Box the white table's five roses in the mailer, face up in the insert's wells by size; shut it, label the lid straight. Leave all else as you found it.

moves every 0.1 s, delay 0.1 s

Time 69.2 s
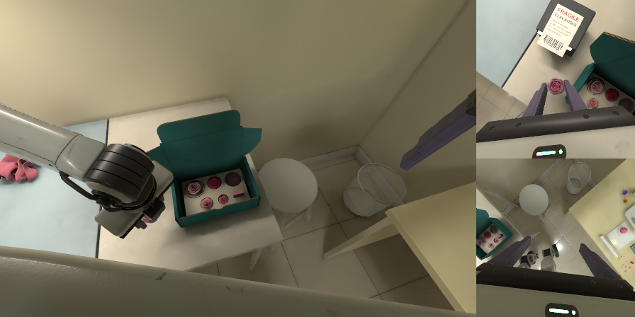C555 R576564284507599512585500447128e632526244 L449620297478596517562500579045e395529299 E507555

L530490522500530500500e516486509
L534496520500530500500e519493511
L536502517500530500500e523496512
L536506515500529500500
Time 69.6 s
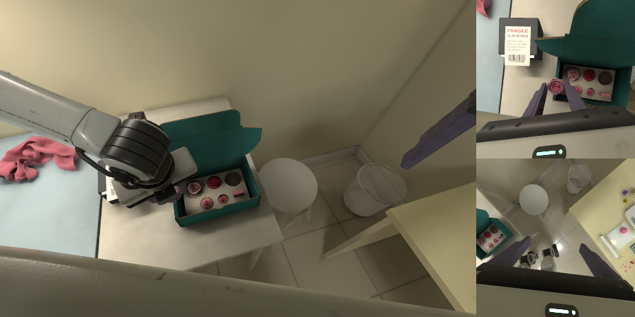C555 R576564285507599512585500447128e632526244 L463616307488596525590500543045e404524303 E507555

L536507516500529499500
L536507517500530499500
L534506519500530499500
L533505521500530500500
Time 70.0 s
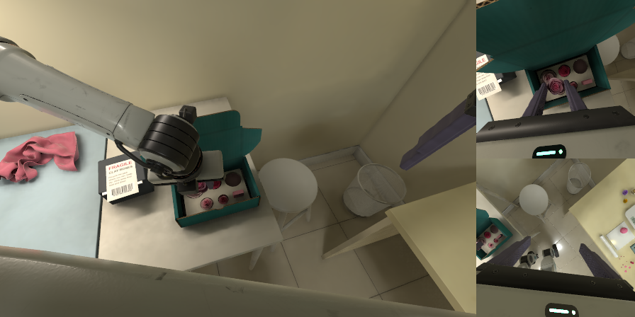C555 R576564284507599512585500447128e632526244 L479619314500596527600500499045e411525307 E507555

L532507522501528500500
L530510522501525499500
L522514518500515499500
L514516512
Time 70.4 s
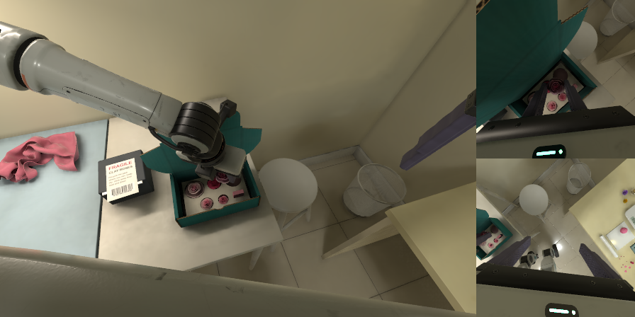C555 R576564284507599512585500447128e632526244 L492623324511596525592500461045e418527309 E507555

L507511505
hold
hold
hold
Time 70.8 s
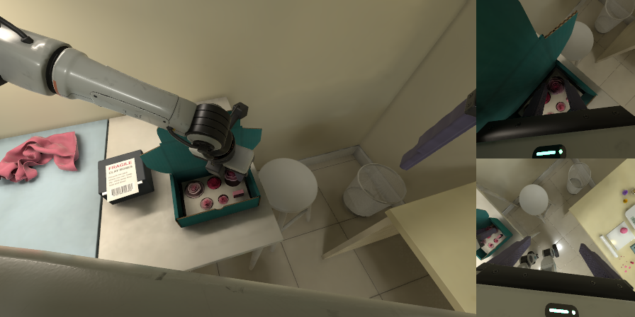C555 R576564284507599512585500447128e632526244 L495627326511596525591500459045e420529310 E507555

L501508501
L501516501e507506502
L501516501e505507501
Re500501500 L500512500500500500506e502506500
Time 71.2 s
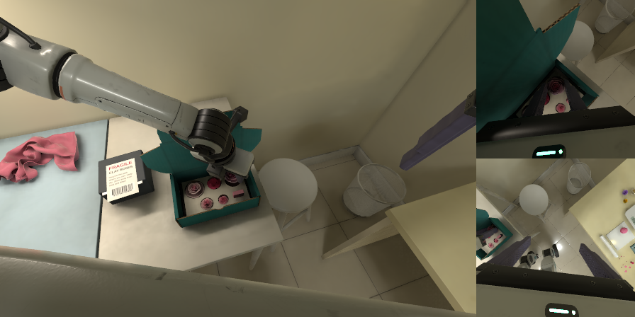C555 R576565284507599512585500447128e632526244 L495631326511596525591500459045e421531310 E507555

Le499505500
L500501500
hold
hold
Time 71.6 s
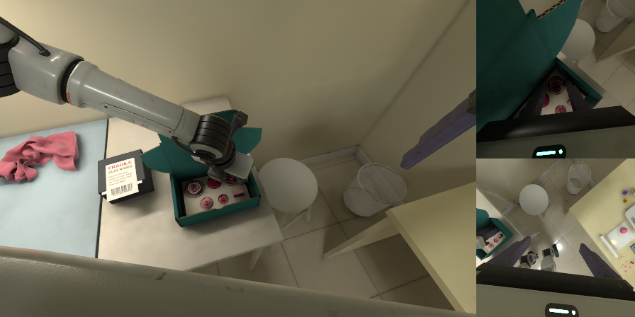C555 R576564284507599512585500447128e632525244 L495633326511596525591500459051e422532311 E507555

hold
L500487500
L499472497
L493464486500498500500
L484464474499496500500
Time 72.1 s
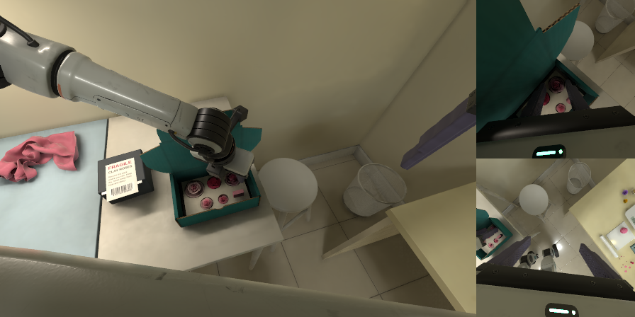C555 R576564284507599512585500447128e632525244 L495625325511596525592500460051e419526309 E507555

L475464467498491501500e480473490
L468463465497486501500e476474487
L463461471497484501500
L459459479496484501500
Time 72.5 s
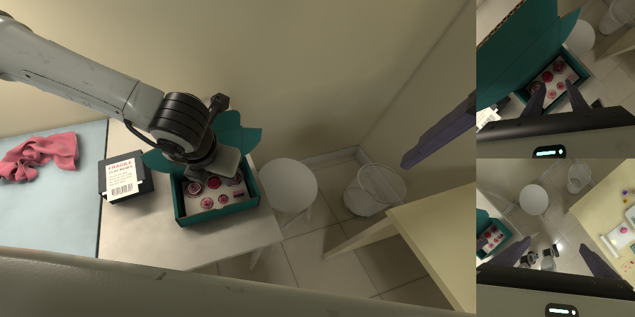C555 R576565284507599512585500447128e632525243 L483609311507597524597499475051e407516303 E507555

L457457487496484502500
L456455493496483502500
L456455497496483501500
L456456498496483500500
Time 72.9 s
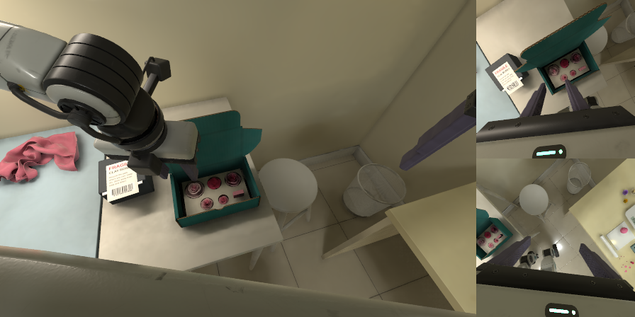C555 R576565284507599512585500447128e632526243 L464590306501598521600500499051e388509288 E507555

L455457496496484500500e465498458
L455459494496484501500
L460465491497486501500
L467473491497489500500
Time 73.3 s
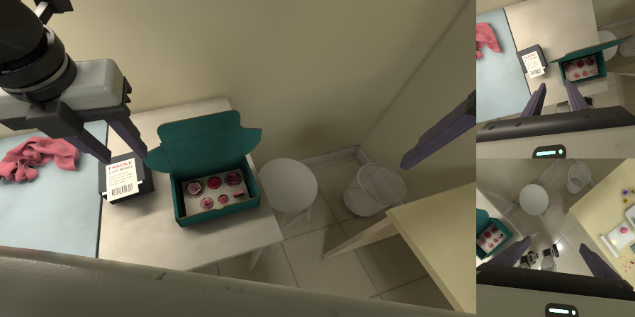C555 R576564284507599512585500447128e633525243 L447573304498599516598499520051e376510274 E507555

L480485494498493500500
hold
hold
hold
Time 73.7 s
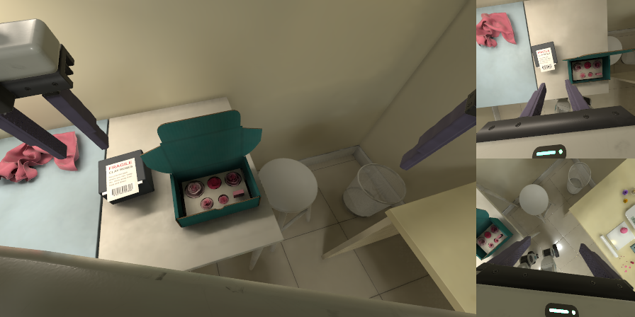C555 R576564285507599512585500447128e633525244 L438566301497599514595499531051e371513267 E507555

B500500501
B497500510
B492500526
L499500499 B487500543
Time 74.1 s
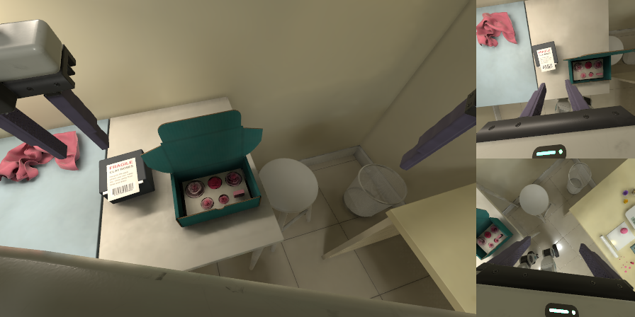C555 R576564284507599512585500447128e632525243 L438566301496599513595500531051e371513267 E507555

B483499555
R499500500 L499500499 B481499561
B481499561
B483499555
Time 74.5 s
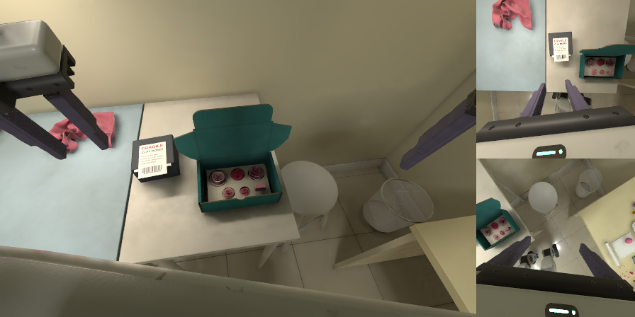C555 R576564285507599512585500447128e632525246 L438566301496599513595500531051e370513263 E507555

B487499544
B492499528
L501500501 B497500511
R501500500
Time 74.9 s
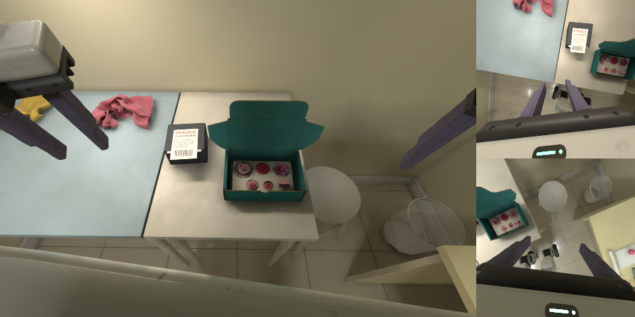C555 R576564285507599512585500447128e632525244 L438566301496599514595499531051e371513267 E507555

L501500501
hold
R500500500 L500500500
hold
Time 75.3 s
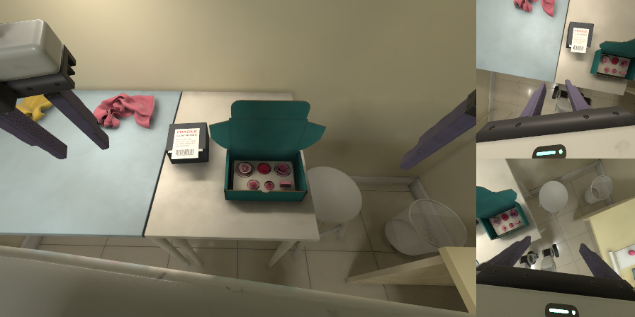C555 R576564284507599512585500447128e632525244 L438566301496599513595500531051e372513267 E507555

hold
R499501502500500500460 L501501501500499500479
R496504511500502500460 L509504509499496500500
R491507522500506500460e492495520 L518508518498491499500
R486512534500514500500e487492530 L527512527497482498500
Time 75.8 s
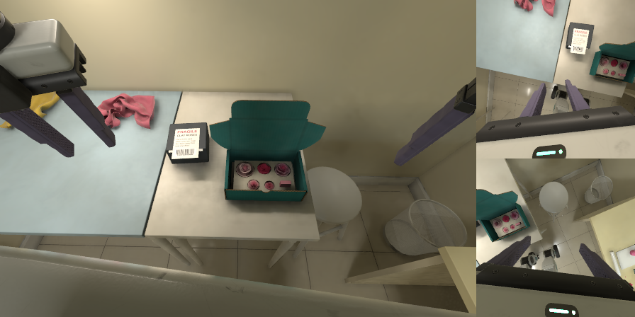C555 R574566289508599511582500443128e631525248 L442568305496599511593500537040e375510273 E507555

R482514543501522500500e480487537 L532514531496474497500
R479516547501526500460e476488540 L534516533496470497500
R477517548501527500460 L535517534496469496500
R477518548502527500460 L535517534497470495500
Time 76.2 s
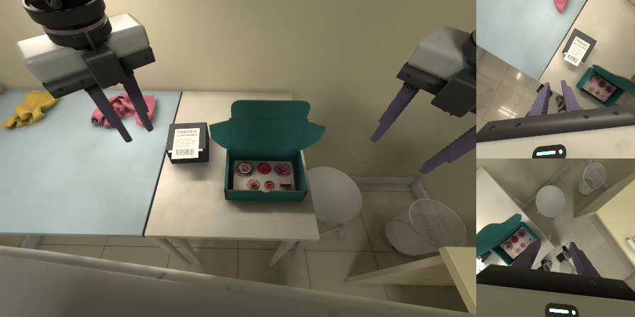C555 R565573309512599507556499417052e620521266 L457575320496600502569501573030e390505288 E507555

R477519548502527499478 L535516534498470494500
R477519548501528499500 L536515534498469493500e529502521
R477520548501527500500 L536516535499469493500
R478522545502525500500 L535519535500470494500
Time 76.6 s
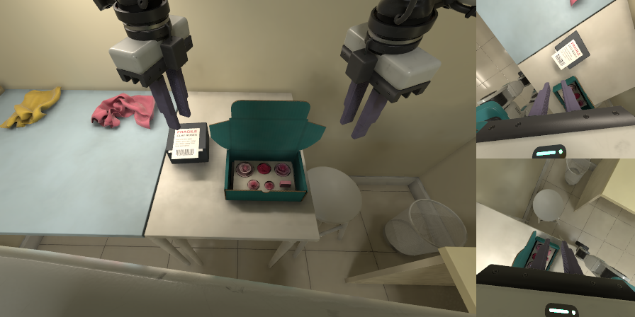C555 R556580327516599502522498403030e608522279 L470581333503600498534501594030e401505297 E507555

R481524540502521500500 L533521532500473494500
R487523530502512500500 L525521524500483496500
R493520519 L516519515501494498500
R497512509501501501500 L508512507
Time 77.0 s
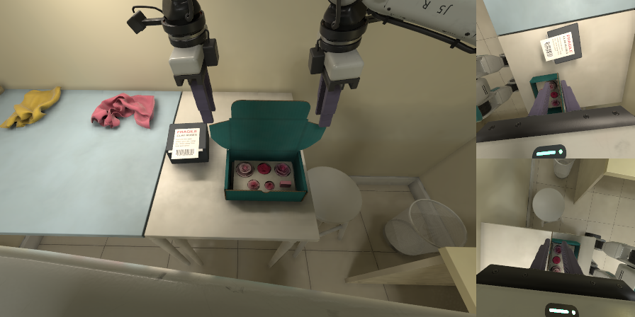C555 R549591343516599499497499400030e591527290 L483591345510600499503501600030e415511305 E507555

L503504502
hold
hold
hold
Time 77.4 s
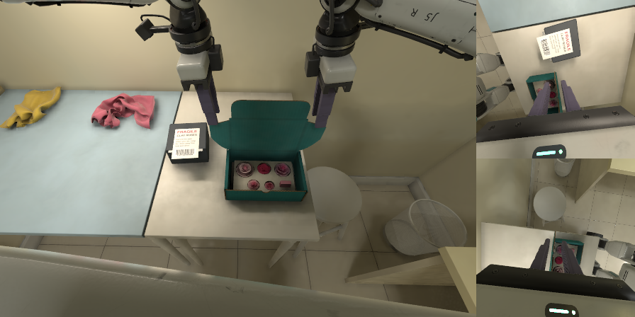C555 R549592344515599499497500400030e591528291 L484592346510599500503500600030e415512306 E507555

hold
R502509500 L501509500
R504519501500499500500 L503519500500499500500
R505524501 L504523499
R504521501 L503521499
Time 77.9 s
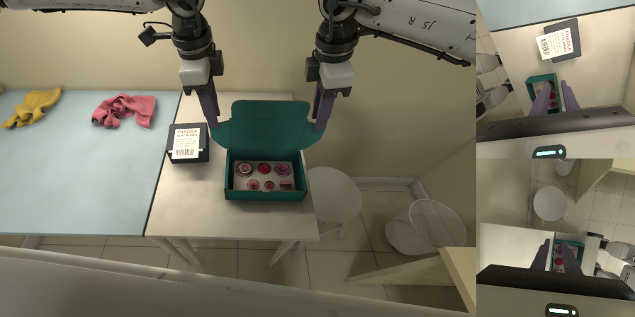C555 R549596344515599499497500400030e591530291 L485596346510599500503500600030e416514306 E507555

R502513500 L501513499
hold
L500500500
R500499500500500500470 L500500500500500500470
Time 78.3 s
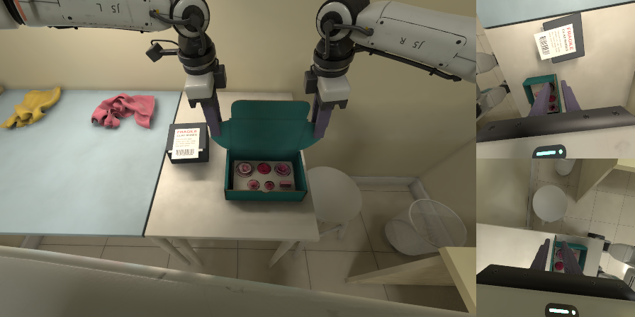C555 R551602344516599499498500400030e592532290 L485602345510599500502500600030e416516307 E507555

hold
hold
hold
hold
hold
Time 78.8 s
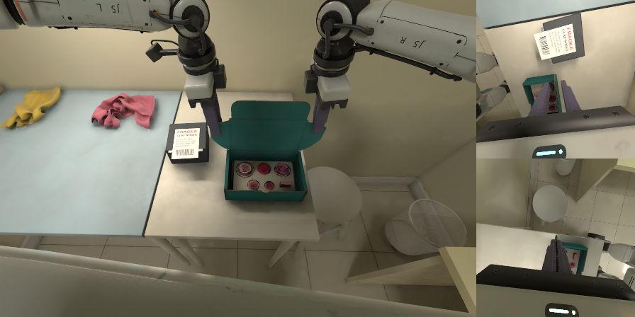C555 R551602344516599499498500400002e592532290 L485602345510599500502500600030e416516307 E507555

hold
hold
hold
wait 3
Re499494500 Le500500500
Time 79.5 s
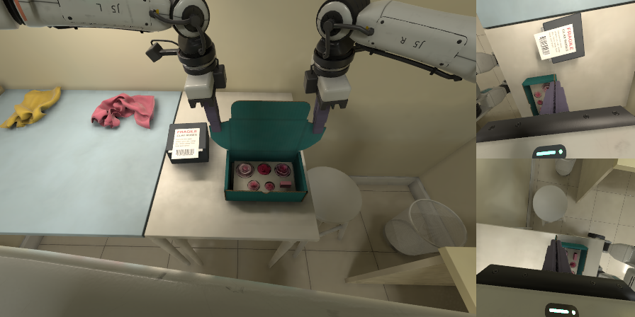C555 R551602344515599499498500400002e592532290 L485602345510599500502500600002e416516307 E507555

Re499487500
Re498483500
Re495480501
Re495481500 L500500500500499500500
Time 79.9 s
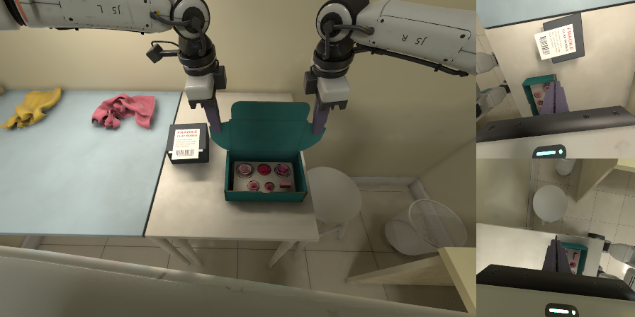C555 R551602344515599499498500400002e592528290 L485602345510599500502500600002e417516307 E507555

R499500498500506500500 L501500499500493500500e499495498
R499500496500514500500 L501500497500486500500
R499500494500521500500 L502500494500479500500
R498500493500527500500 L502500492500473500500
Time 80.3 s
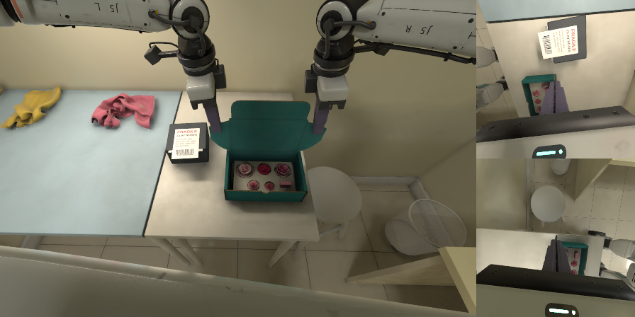C555 R551602343515599498488500401002e590523290 L485602345510599501491500600002e416515307 E507555

R496500492500530500500 L503500492500470500500
R495500492500532500500e497497501 L504500492500469500500
R494500492500532500500 L505500492500468500500
R494500493499532500500 L506500493500468500500e510488499
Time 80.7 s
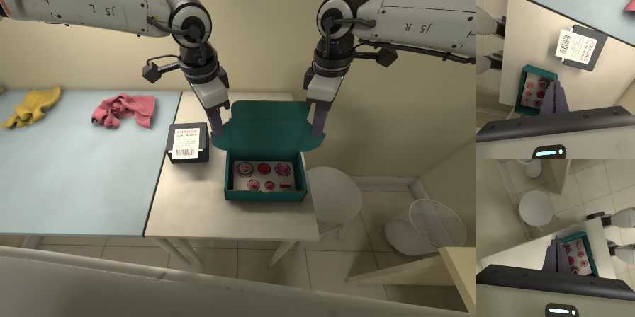C555 R549602340513599491441500419002e590522290 L487602341509599506445500583002e417510306 E507555

R493500493500532500500 L507500493500468500500e513486499
R492501493501532500500 L508500493501468499500
R492501493503531501500 L508501492504469499500
R492502492505530501500 L508502492506470499500
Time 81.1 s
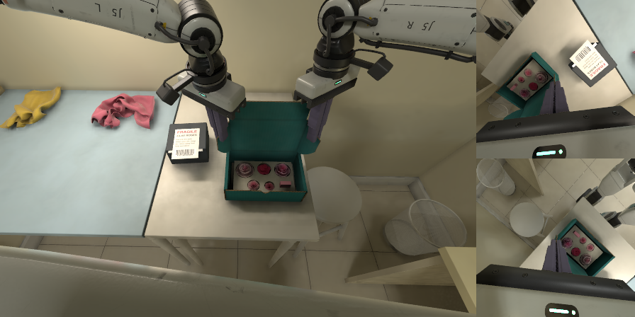C555 R546602337507599488410501456002e592522289 L490602338505599511412499548002e423504305 E507555

R492503491508528502500 L508503491508472498500
R493504490510526503500 L508504490510474497500
R494506489513521503500 L506506489513478497500
R496508488516516503500 L504507487516484497500e518495499
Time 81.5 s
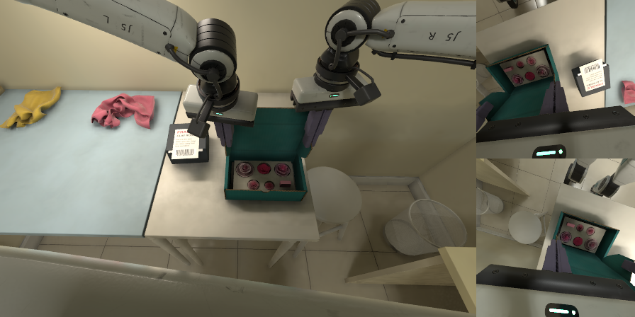C555 R543603333502600499400502491002e598520286 L493603334502597524401498513002e429500304 E507555

R498510486519510502500 L501510486519491497500e520502502
R499513485520504501500 L500512486521496498500e529507505
R501515486521501500500 L499514487521498500500e532521510
R501516487521501499500 L499516488521499500500e530540515
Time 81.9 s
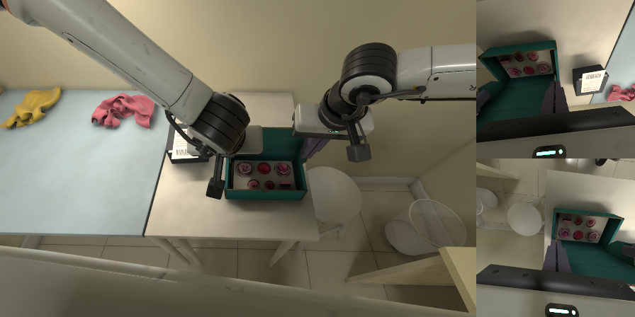C555 R542608327500595532400498506002e608519279 L494608328500584555400502498002e443502306 E507555

R501517489521501500500 L499516490521499499500e531553514
R501517490520500500500 L500515491520499499500e528559511
R501515493517500500500 L500514493518499499500e529551504
R499513495514500500500e494525507 L499512495515499499500e528538498
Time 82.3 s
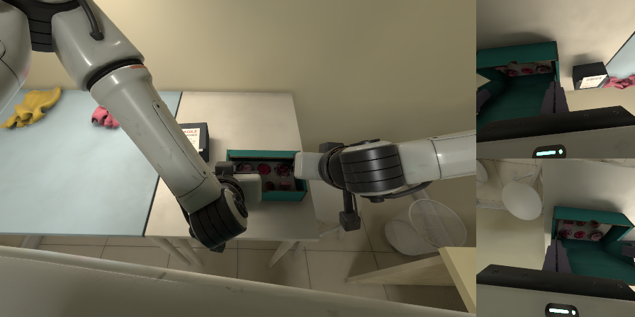C555 R542614323500582557400497505002e609526279 L494614323501565576400503499002e452520310 E507555

R491512493510500501500e469493523 L499510497512499500500
R495510495509500501500e437455536 L500508498510500500500
R502505499505499499500e443452526 L502505499505500500500
R503501501500499498500e475475508 L502501500
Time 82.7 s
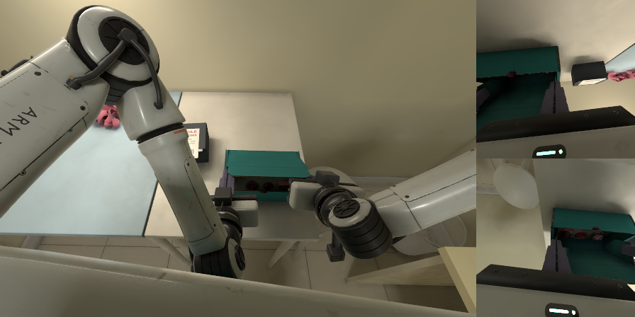C555 R540619320500568573400494506002e595524288 L493619322501548588400505498002e463535309 E507555

R503496504492500499500e506479493 L501494503493500501500
R502490506484500500500e523473481 L500488506485500501500
R502489506483500500500e523475480 L500488506484500500500
R501492504488500501500e514484486 L500491505488500500500
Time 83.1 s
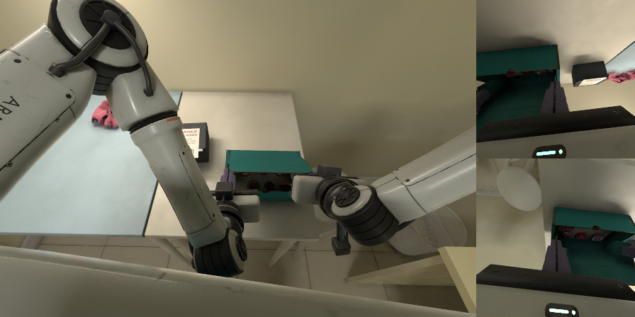C555 R542615322501578562400497505002e596509284 L494616323501560580400504498002e454524311 E507555

R501493505488501501500e509487489 L500492505489500501500
R501491506486501501516e508487489 L500490506487499500516
R500494505490500501500e505492493 L501493505490499500500
R500498502e502498498
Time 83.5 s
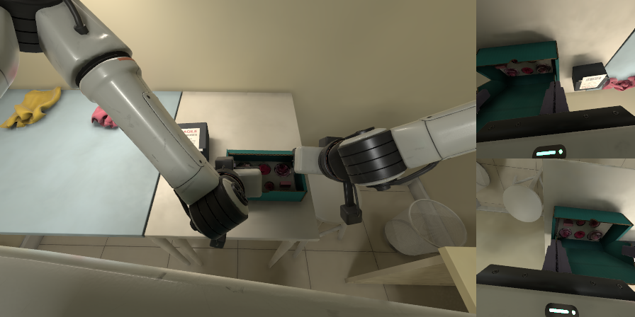C555 R542612324500588548400497506002e598504281 L494612325501572569400503498002e445516311 E507555

Re501501500 L500500500500500500500
hold
R500500501500500500500
hold
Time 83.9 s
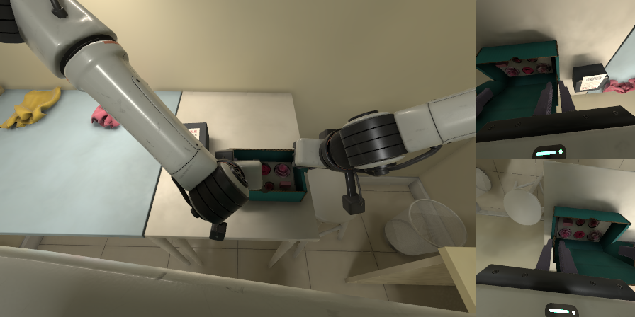C555 R541611324500589546400497506018e598504280 L494611325500575567400503498018e443515310 E507555

hold
hold
R500493497e507502496 L500494495
R500486493e513504492 L500489490
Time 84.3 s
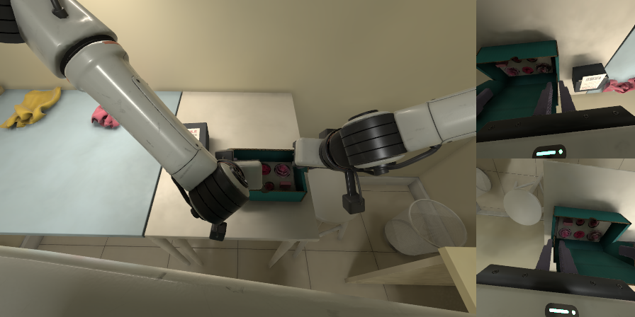C555 R542611324500589545400497506018e599504280 L494611325500574567400503497018e443515310 E507555

R501483491e516504490 L500486488
R502483491e516504490 L497486488
R509484492e521506485 L490486488
R515484491e524506480 L484486488500501501500
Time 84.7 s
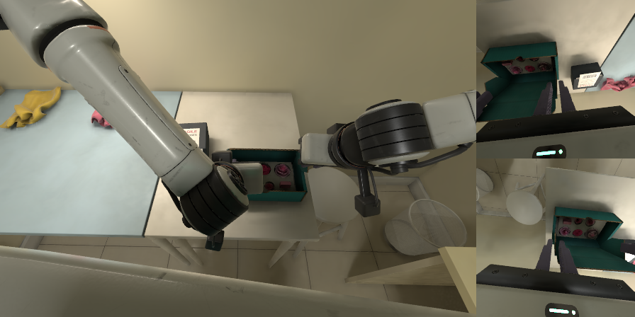C555 R543603320500589545400497506018e608506274 L492604319501574567400503498018e442510309 E507555

R505480485499500501500e516498483 L490479487497508505500
R491476481497500502500e503488490 L498473485494515510540
R483472486495499503500 L506470487493521514540
R482472497494498504540 L513470491494524517540
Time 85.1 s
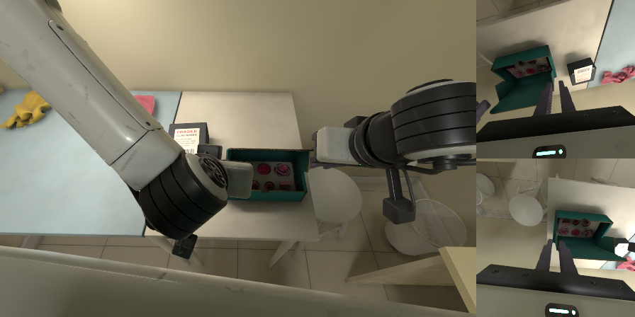C555 R543594314498590543400495506018e612504269 L490595313503578562401493514018e436501306 E507555

R483478514493498505540 L521473498495525519540
R484487528492498505540 L526476505496526520540
R483502539491498506540 L528478510498527519540
R481515545491497507540 L528480511500526519523
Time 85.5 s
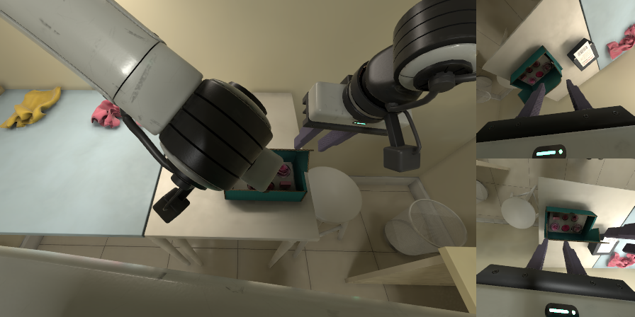C555 R535586321490594532401488504050e609501270 L499583313503583555420469551067e436490300 E507555

R481526544491497507532e479524529 L528482514502524518500
R482533540491498507500 L528485516503521515500
R482539536491498507500 L521495517503513508500
R483544532491497507500 L513504516e510503502
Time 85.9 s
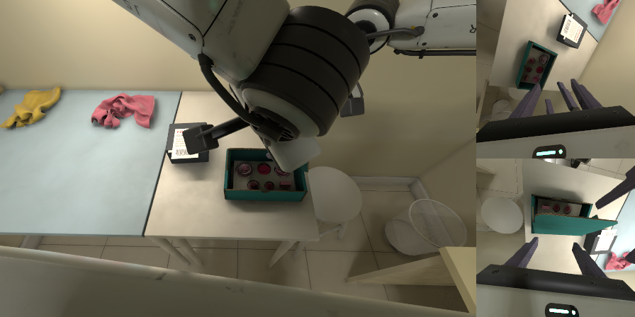C555 R525600341478596515403477502089e597516286 L512576320501582557451450572079e446488298 E507555

R484548527490497506500 L505506511
R486551520491498506500
R488550510495499504500 L500500500
R492547501 L501499499500500500500
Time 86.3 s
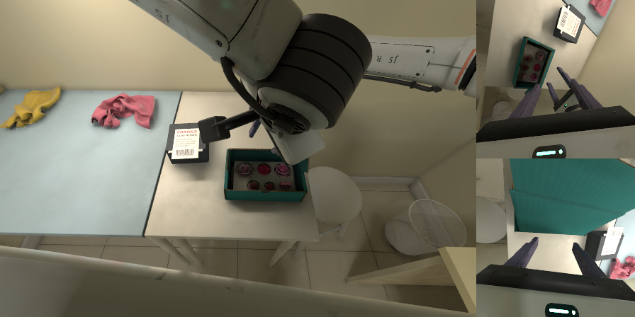C555 R519621350469595500405469503089e585535293 L513578323501582558452450572079e447489298 E507555

R496535496501500500500
R499523494 L500500500
R500511495
R501504498
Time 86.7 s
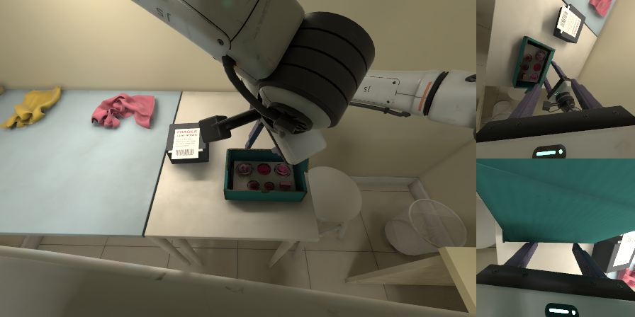C555 R518632348469595501405469502089e583541293 L513578323501582558452450572079e447488298 E507555

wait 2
R500500500
hold
L500503502
L501507507
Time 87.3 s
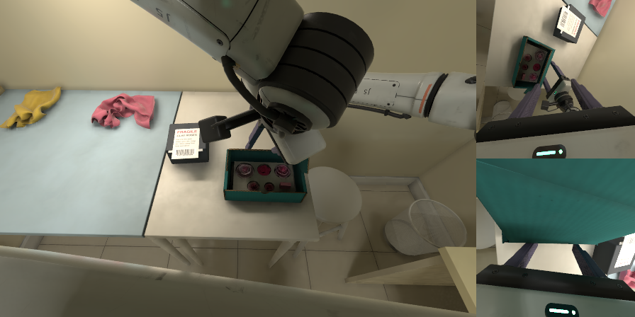C555 R518632348469595501405469502089e583541293 L513578323501582558452450572079e447489298 E507555

L501509508
L500508506
L500509501
L500513494
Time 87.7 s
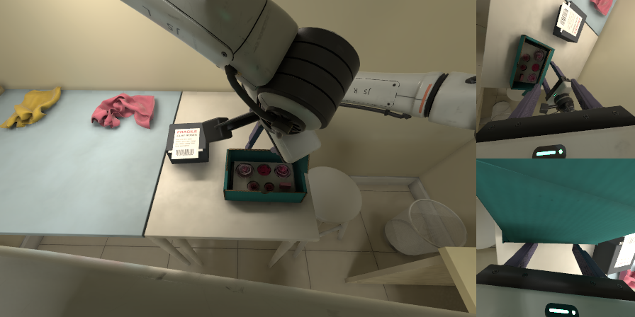C555 R518632348469595501405469502089e584541293 L514582326501582557452450572079e448491300 E507555

L500516491
L500517495
L500517499
L499518501
